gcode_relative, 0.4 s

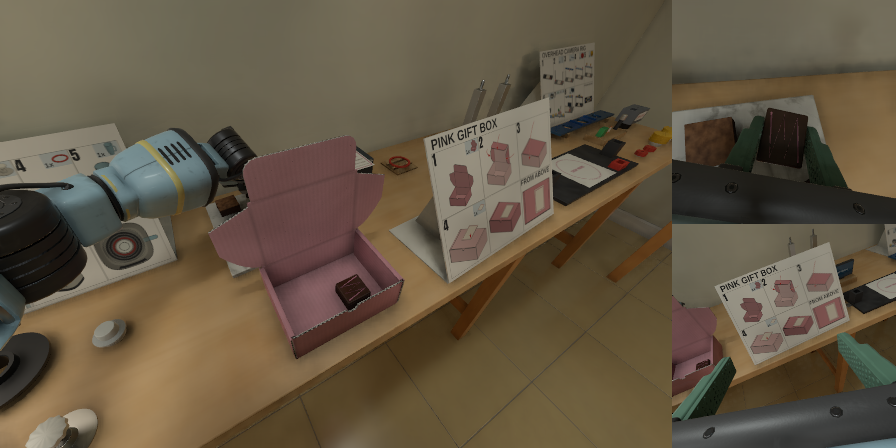R 350 -448 330, 88 23 -42, 26 -97 0, 110. L 794 221 71, 64 12 -76, 18 -98 0, 43. Base. Head 0 43. Camera 206 0 472, 73 0 -68, 0 -100 0

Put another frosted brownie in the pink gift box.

T2 G91 G1 X-58.5 Y-9.1 Z74.2 A0.0 B0.2 C0.7 S50.5
